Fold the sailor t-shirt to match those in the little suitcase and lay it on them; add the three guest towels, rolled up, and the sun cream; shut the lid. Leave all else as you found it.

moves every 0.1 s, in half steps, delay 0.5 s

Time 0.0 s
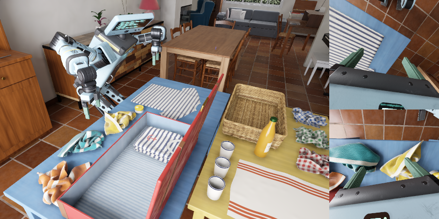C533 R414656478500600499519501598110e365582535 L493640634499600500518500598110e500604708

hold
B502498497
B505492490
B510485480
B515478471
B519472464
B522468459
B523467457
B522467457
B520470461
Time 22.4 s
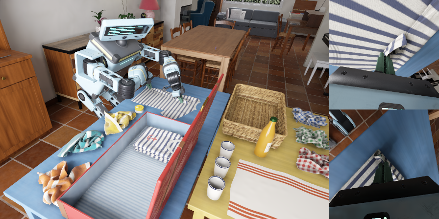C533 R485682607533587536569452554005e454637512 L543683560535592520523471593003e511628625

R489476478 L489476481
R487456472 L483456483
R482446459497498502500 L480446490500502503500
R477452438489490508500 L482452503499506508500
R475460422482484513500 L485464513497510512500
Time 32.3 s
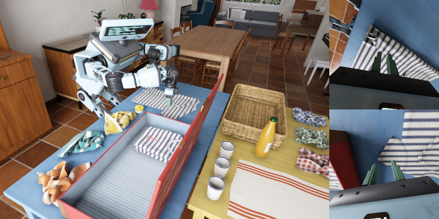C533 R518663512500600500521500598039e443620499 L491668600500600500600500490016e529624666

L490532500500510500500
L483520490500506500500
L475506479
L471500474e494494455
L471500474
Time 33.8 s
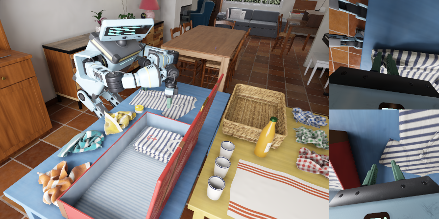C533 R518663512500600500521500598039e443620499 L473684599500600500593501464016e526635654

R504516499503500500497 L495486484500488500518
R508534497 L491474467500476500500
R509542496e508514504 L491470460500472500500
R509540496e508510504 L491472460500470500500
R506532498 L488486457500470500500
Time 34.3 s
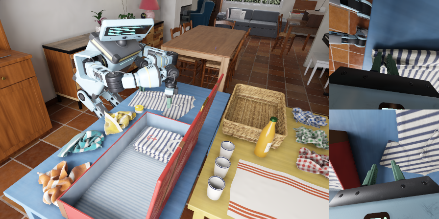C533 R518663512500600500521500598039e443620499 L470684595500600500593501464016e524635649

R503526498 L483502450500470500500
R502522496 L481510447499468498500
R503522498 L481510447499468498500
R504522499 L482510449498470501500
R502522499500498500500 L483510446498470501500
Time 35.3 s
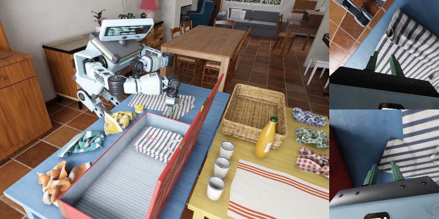C533 R520678511500600501521499598036e444626501 L463680573500600500599500513034e514632630

hold
hold
B499497504
B498490511
B497483518
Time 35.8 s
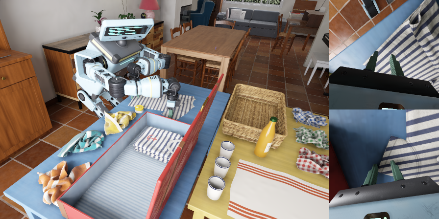C533 R521682511500600501520499598036e445629501 L460681563500600500595500533034e508632623

L498500497 B496476524
B495471529
B494468534
B494467536
B494467535
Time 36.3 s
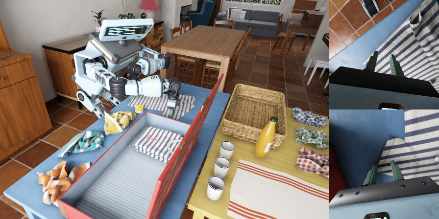C533 R522682512500600501518499598036e446629500 L460681563499600500594501534034e508632623

B494468533
B495471530
B496476525
B497482519
B498489512
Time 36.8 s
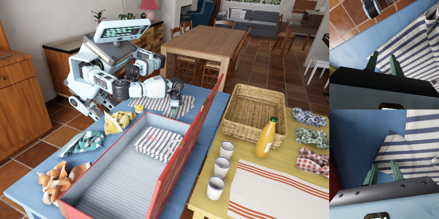C533 R526682513500600501506499600036e451629493 L458681556500600500589500545034e499632622

B499496505
hold
hold
hold
hold
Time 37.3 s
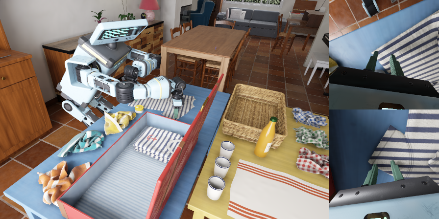C533 R529682514500600501496499600036e457629487 L457681551500600500584500554034e490632620

R496502491 L498504494
R493504483 L497506490
R491504477 L498508487
R492504479 L499506488
R496502488 L500504493
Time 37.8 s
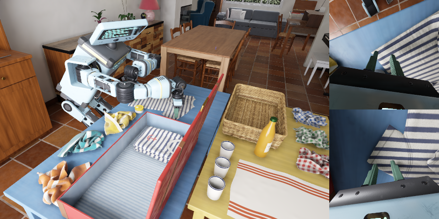C533 R529682515500600501496499600036e457629487 L457681551500600500584500554034e490632620

R498500497497500500500
hold
R500500500500500500500
R502502499 L498502501
R502510499 L497510500
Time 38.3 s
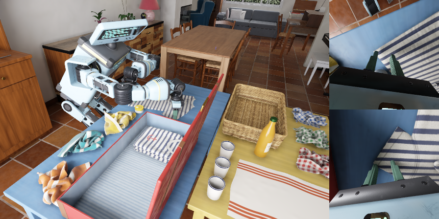C533 R527683510500600501496499600036e455629484 L457683548500600500584500554034e489633618

R499518498 L496516498
R499516498 L498514497
R500510500 L499508498
R500510500 L500506500
L500506500
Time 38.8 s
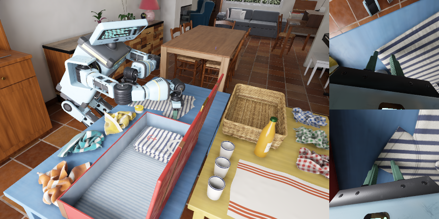C533 R527683510500600500496500600036e455629484 L457683548500600500584500554034e489633618

L502506499
hold
hold
hold
R500508500500500500490 L503506500502500499490
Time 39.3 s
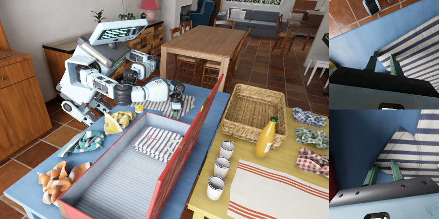C533 R527685510500600500496500600036e455630484 L456686548500600500584500554034e488635618

R499508506500500500490 L506506501502500499490
R499508508500500500490 L508506504500500500490
R500508510498500501490 L509506506500500500490
R500508510500500503490 L510506507500500500491
R500508510501500502492 L512506506500500500493
R500508510500500500494 L511506505500500500495
R500508510500500500500 L508506504
R500508510500500500495 L508506504
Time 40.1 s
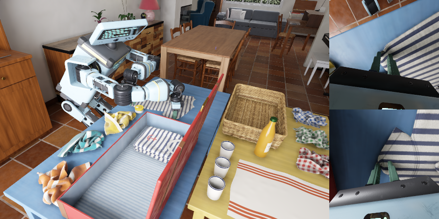C533 R527685511501600500496500600017e455630484 L457686549500600500584500554015e489635618

hold
hold
R500510503501500502500
hold
R500508503
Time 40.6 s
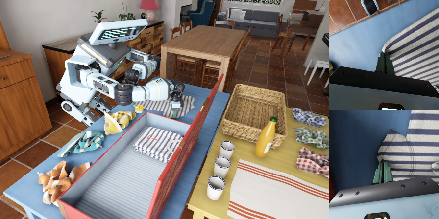C533 R527685513500600500497500600002e456631485 L459686550500600500584500554002e490635620

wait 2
R500496503497502500500 L503502500496492498500
R501484504494506499500 L504500502490482497500
R502474506493508498500 L502496503487478499500
R501466509492508496500 L501492504488478501500
R503460515490508497500 L500490503487478502500
R504460519490508497500 L501488504487478502500
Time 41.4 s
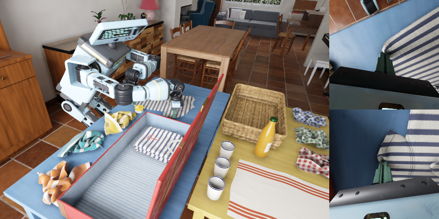C533 R527685514500600500497500600002e456631485 L459686550500600499584501554002e490635620

R506460525492508496500 L503488508487478502500
R506460532492506496500 L503488508487478502500
R509460540492508496500 L501488509488480504500
R510464547492508496500e522472536 L501488512488480504500
R512468553492508496500 L502490513488480504500
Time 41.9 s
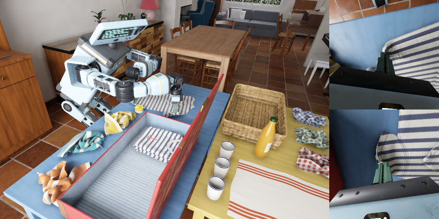C533 R528675517503600491505508600002e458626487 L459684551501599487570508571002e492637626

R512472558492508496500 L503490515488480504500
R512480561492508496500 L505492516488480507500e508504531
R513486565492508496500 L503494518488478507500
R514494567494508495500 L505496516488478507500
R514500567494506495500 L503498515488480507500
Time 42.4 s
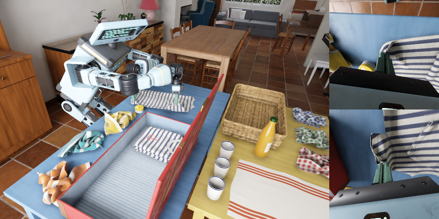C533 R530665529506599484512515598002e463619496 L460680554502597476554519582002e495639634

R513508562494506495500 L503500515488482507500
R512516561492508493500e515500558 L503502515486480508500
R513522555492508493500e512500558 L503504515486480508500
R511526549491508494500 L502506513487480509500
R508532541492508496500 L503508510487482509500
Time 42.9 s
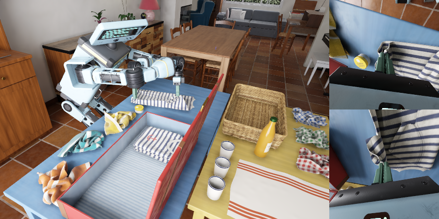C533 R533662544508597478520520596002e468617508 L461679558503594466538531587002e497641641

R506536535494506495500 L501508509487482509500
R506536528495506494500 L502508506487482509500
R504536522492506493500 L501510504487482509500
R502536516492508493500 L501510504488482511500
R503532510494508495500 L501508504488482511500
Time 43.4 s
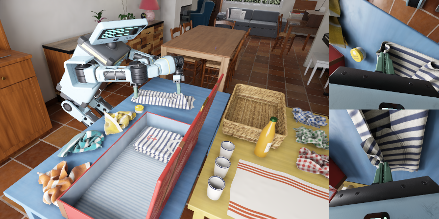C533 R536668561511594469528527592002e472619527 L462680562503589454517545588002e496648652

R502530506494506495500 L501508502487482512500
R501526504494506495500 L500506500488484511500
R500516503496504495500 L502504499492490506500
hold
hold
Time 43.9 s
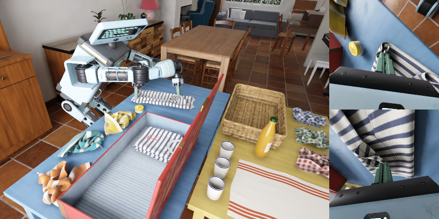C533 R537677566514592463535530589002e473623534 L462682563504584445499555584002e494655658

hold
hold
hold
hold
hold
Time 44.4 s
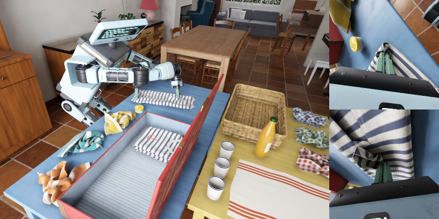C533 R537682567516590459539532586002e473626536 L462684563504580440488560579002e492661663

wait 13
R500500500501500502526 L498500501503500500520
R502496499508500501500 L498496501513498501500
R503494500518500501500 L498492501523498501500e517466455
R501496502524500500500 L498492501529498499500e519454444
R501500504527498500500e498500457 L498496504532500499500
R501500509529498499500 L499498506533500501500
R501502514527498500500 L499502508533500501500
R500504520526498501500 L497502510533500501500
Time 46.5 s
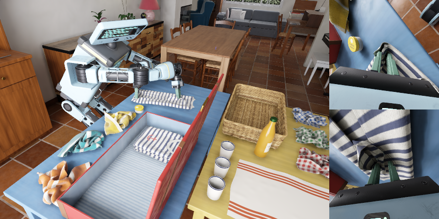C533 R538681567515592463539528588028e473626535 L462683563505583445487555582022e492659661

R501502522524498500500 L498504514534500502500
R500500524520498497500 L497504517532498504500
R500500527515498497500 L497502520530500503500e500468473
R502500530 L499502523522500503500e503462488
R505498531 L500500524518500504500e506468498
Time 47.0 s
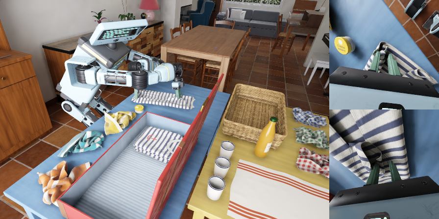C533 R538681569516598488537506593028e473628525 L461682565504596472486528595022e496649646

R505500534500500500500 L499498526e507478510
R504494529 L498492524e509474519
R497478527 L500474524500506500500e510458520
R490460517 L504456526500512500500e509458523
R476440495498496504500 L514438537500518500500e511442539
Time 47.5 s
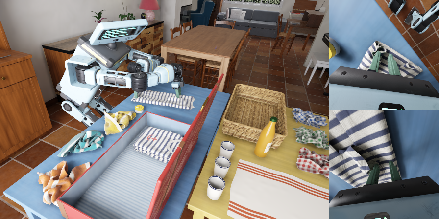C533 R538681576518598501536492593028e472630523 L461683570501600498485503599022e496641638

R464428472497492510500 L521430549501522502500e511430556
R451430454495490514500 L529430560501524502500e508444569
R448444449493490515500 L533442562500524500500
R466468468495492511500 L523466542502516499500
R489490488
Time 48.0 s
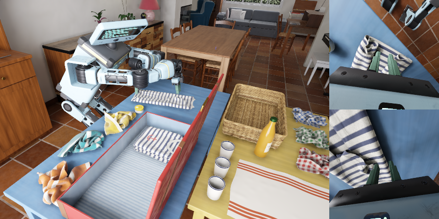C533 R536673582516599501535493593028e473626528 L462674579500600500494500600022e499629645

hold
hold
hold
hold
B504499500
